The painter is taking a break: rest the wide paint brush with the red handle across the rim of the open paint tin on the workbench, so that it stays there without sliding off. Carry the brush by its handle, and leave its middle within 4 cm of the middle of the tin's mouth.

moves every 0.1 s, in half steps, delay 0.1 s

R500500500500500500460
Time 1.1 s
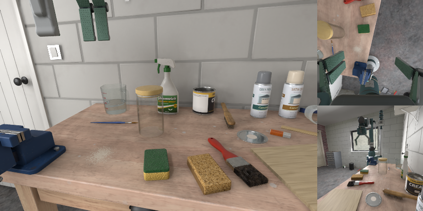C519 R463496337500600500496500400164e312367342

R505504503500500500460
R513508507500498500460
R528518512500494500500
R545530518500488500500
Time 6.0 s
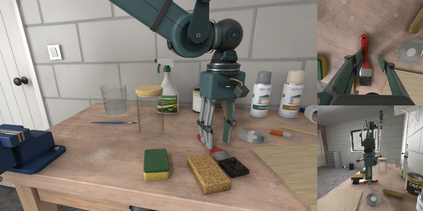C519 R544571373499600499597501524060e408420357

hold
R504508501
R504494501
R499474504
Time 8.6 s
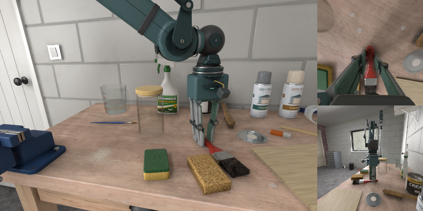C519 R536573381500600500597500525030e404415360

hold
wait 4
R500490500
R502474502
R503452503
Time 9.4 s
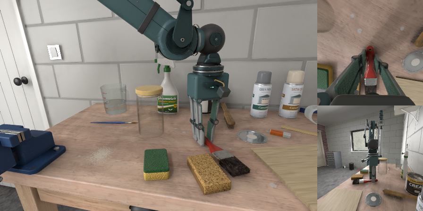C519 R537572381500600500597500525029e403415360

R505436505500504500500
R509428508500514500500
R512434511500524500500
R512452511500524498500
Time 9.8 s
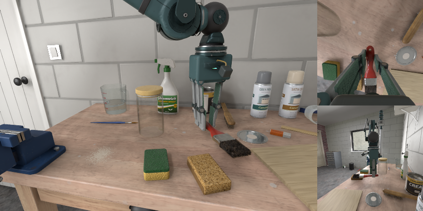C519 R538557382499600500598501517029e399411360

R510472508500518498500
R505488505500510498500
R502498502500504500500
hold
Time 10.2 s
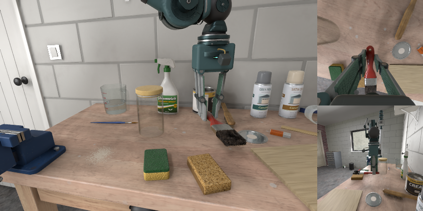C519 R540552384500600500600500506029e398409360

R500500500
R500498500500502500500
R503490503500510500500
R509482508498518500500
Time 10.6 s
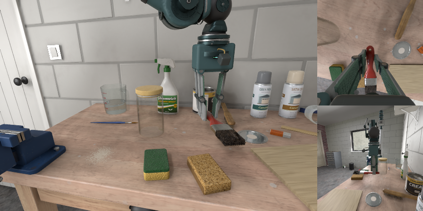C519 R540552384500600500600500504029e398409360

R514476513498526500500
R519472516500534500500
R522474519500536498500
R524478523500536498500
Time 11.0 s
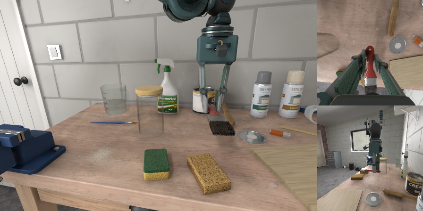C519 R544545388499600500598501478029e399410362

R526482524500536498500
R528484524500536498500
R528488524500534498500
R528492524500534498500
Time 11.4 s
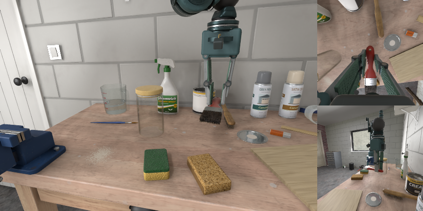C519 R550542393499600500587501452029e402414364

R529494527500536498500
R529494529500536498500
R527494528500536498500
R524494530500536498500
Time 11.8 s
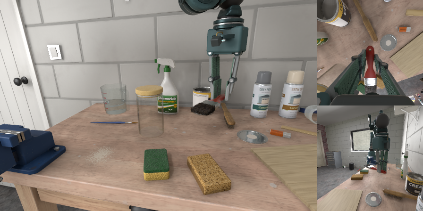C519 R556540398499600500573500431029e405418366

R524492532500534498500
R522494531500534498500
R522496531500536500500
R520492533500536500500
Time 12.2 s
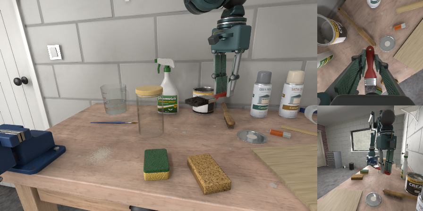C519 R561539406499600500548500412029e410425370

R519494535500536498500
R517494534500536498500
R515494534500534498500
R515494536500534498500
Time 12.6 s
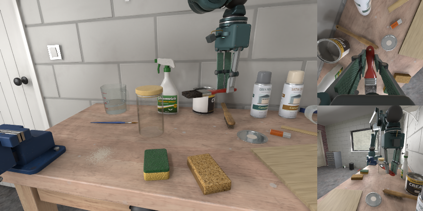C519 R565537414499600499521500402029e413431374

R512492537500536498500
R512494537500536498500
R510494537500536500500
R508494539502536500500
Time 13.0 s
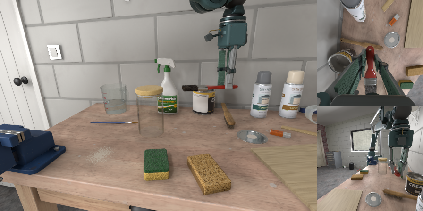C519 R568536423499600499492499400029e415436378

R508494539502534498500
R507496542500534498500
R509498553500534500500
R511504562500532500500
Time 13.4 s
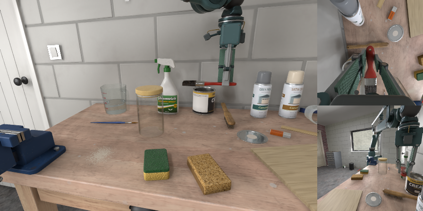C519 R570535433499600499466499406029e418442383

R512520560500522498500
R509530553502510498500
R507536536
R504534517
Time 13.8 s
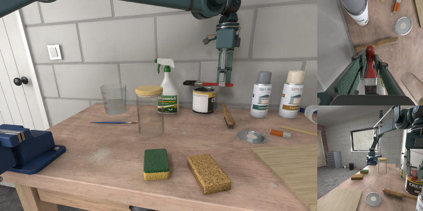C519 R572540444500600499456499410029e420450388

R501524506
R500516502500500500500
R500508500
hold
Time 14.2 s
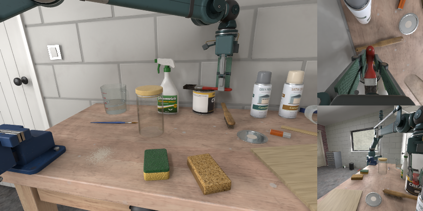C519 R572544445499600500456500410029e421453390

hold
hold
R500502500500500498530
hold
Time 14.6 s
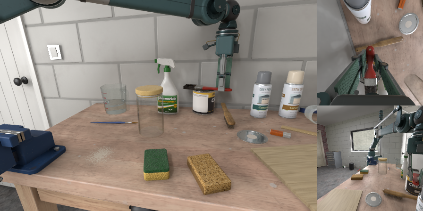C519 R572545445499600500456500410029e422454390

hold
hold
hold
hold
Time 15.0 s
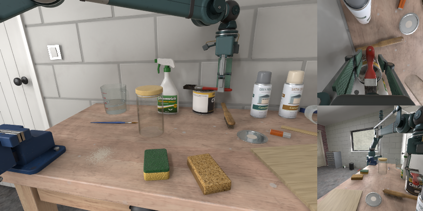C519 R572545445500600500456500410060e421453390

hold
hold
R500490500
R500476500
R499456496
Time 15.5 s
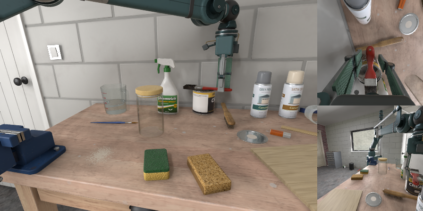C519 R572544445500600500456500410060e421453390

R499442494
R497434487
R496438483
R494448478
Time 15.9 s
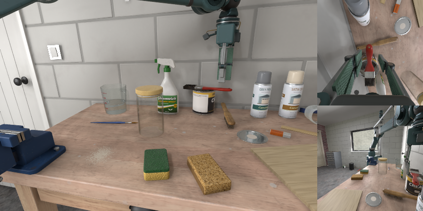C519 R572530443500600500456500410060e419448388

R496464481
R497476485
R498486491
hold
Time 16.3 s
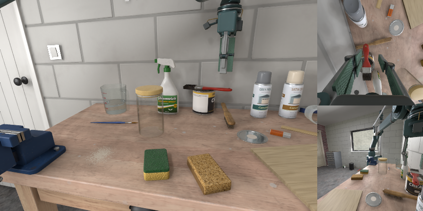C519 R571522439500600500456500410060e418444386

R500500500
hold
hold
R500500500
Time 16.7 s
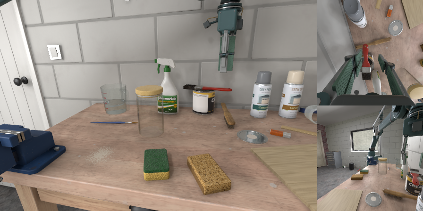C519 R571522439500600500456500410060e418444386

hold
hold
hold
hold
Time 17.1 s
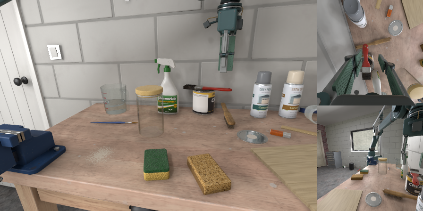C519 R571522439500600500456500410060e418444386

done
